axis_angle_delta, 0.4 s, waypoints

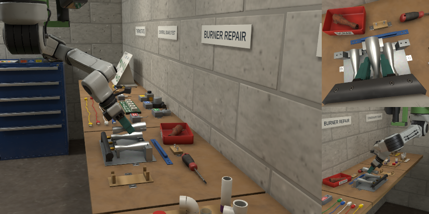R 670 96 97, 58 0 -81, 0 -100 0, 31. Base. Camera 476 -1125 481, 25 94 -23, 97 -25 1

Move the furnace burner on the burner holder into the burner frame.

position: 0.3 1.7 -3.1; rotation: 0.84 -0.46 0.28 0.2; gripper: 0.0
base: 0.0 0.0 0.0
